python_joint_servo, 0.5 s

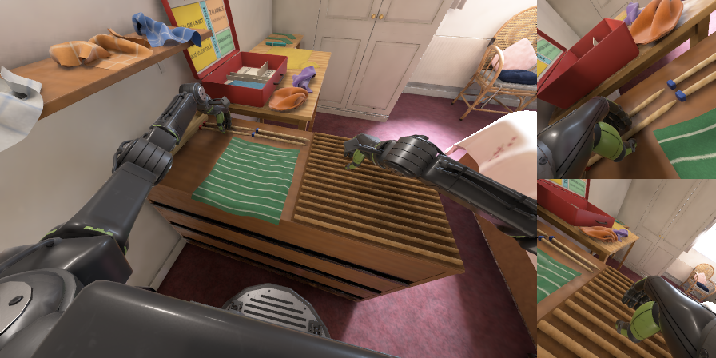R joints 70 49 -72 115 36 -67 71, 550 -146 779, 25 17 -95, 97 0 25, 30, tips 15 24 124, 21 69 125, 4 69 125, -13 70 122, -27 72 109. L joints 71 26 -39 34 54 -60 -8, 718 339 714, 1 -6 -100, -100 8 -1, 24, tips 15 -28 124, 21 -66 125, 4 -66 125, -12 -67 121, -28 -69 109. Torso joints 210. Base. Head 12 50. Camera 98 16 1174, 63 13 -77, 21 -98 0
right.servo_j([1.230, 0.855, -1.254, 2.007, 0.635, -1.175, 1.244])
right.gripper.move(0.030)
right.move_thumb(0.015, 0.024, 0.124)
right.move_index(0.021, 0.069, 0.125)
right.move_middle(0.004, 0.069, 0.125)
right.move_ring(-0.013, 0.070, 0.122)
right.move_little(-0.027, 0.072, 0.109)
left.servo_j([1.240, 0.452, -0.684, 0.590, 0.941, -1.040, -0.145])
left.gripper.move(0.024)
left.move_thumb(0.015, -0.028, 0.124)
left.move_index(0.021, -0.066, 0.125)
left.move_middle(0.004, -0.066, 0.125)
left.move_ring(-0.012, -0.067, 0.121)
left.move_little(-0.028, -0.069, 0.109)
torso.move(0.210)
base.move(0.000, 0.000, 0.000)
head.move(0.208, 0.872)

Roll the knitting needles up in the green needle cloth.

right.servo_j([1.230, 0.853, -1.255, 2.003, 0.636, -1.174, 1.242])
right.move_index(0.021, 0.070, 0.125)
right.move_little(-0.028, 0.071, 0.109)
left.servo_j([1.249, 0.425, -0.678, 0.514, 0.948, -1.004, -0.188])
left.move_thumb(0.015, -0.027, 0.124)
left.move_index(0.021, -0.067, 0.125)
left.move_middle(0.004, -0.067, 0.125)
head.move(0.206, 0.872)
